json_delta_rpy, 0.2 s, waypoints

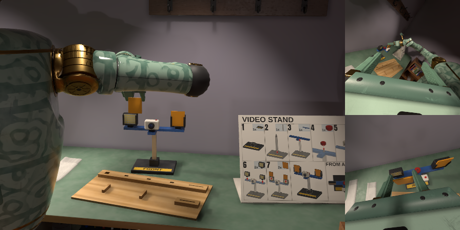R 494 -408 307, 70 -22 -68, -29 -96 0, 51. L 407 82 486, 3 -99 -10, -92 -7 39, 110. Camera -889 -308 626, 95 -17 -27, -17 -99 1

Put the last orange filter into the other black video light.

{"right": {"position": {"x": 14.2, "y": 17.5, "z": 0.4}, "rotation": {"roll": -0.2, "pitch": -0.7, "yaw": 1.0}, "grip": 0.37}, "left": {"position": {"x": -0.3, "y": 0.1, "z": 0.2}}}
